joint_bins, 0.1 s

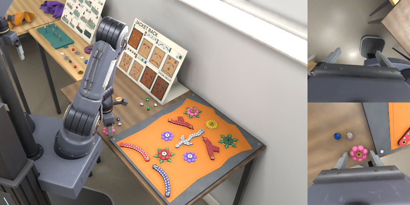R joints -7 27 -11 148 -75 16 125, 242 -208 18, 0 0 -100, -80 -60 0, 68. L joints -22 -4 -24 110 -22 74 5, 340 300 259, 0 0 -100, 0 -100 0, 110. Torso joints 502. Base. Camera -644 -695 1086, 71 21 -68, 29 -96 0

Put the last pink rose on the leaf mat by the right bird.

128 128 128 128 128 128 128 65 128 128 128 128 128 128 128 255 128 128 128 128
